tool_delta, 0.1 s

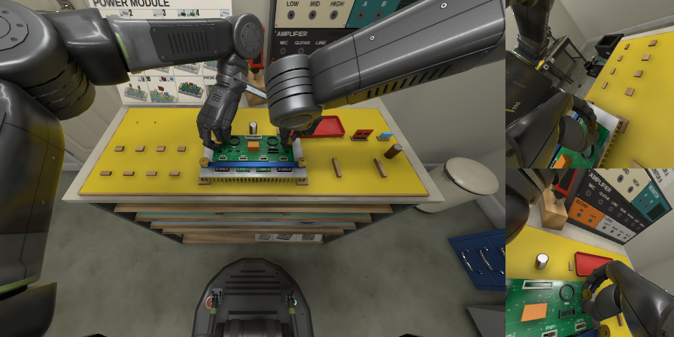R 92 333 300, -1 100 0, 52 0 85, 17, tips 16 31 124, 24 62 126, 5 63 125, -10 43 56, -22 41 51. L -91 334 303, -1 100 -1, 52 1 86, 17, tips 14 -30 124, 24 -62 125, 6 -64 125, -10 -43 56, -22 -42 51. Base. Head 0 45. Camera 409, 0 85 53, 100 0 0

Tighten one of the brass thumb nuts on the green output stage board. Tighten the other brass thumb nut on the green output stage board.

R499500500500499497502t500498500i500502500m500501500r500500500l501499501 L499500499500500497502t500501500i500499500m500499500r500500500l500500500 B500500500
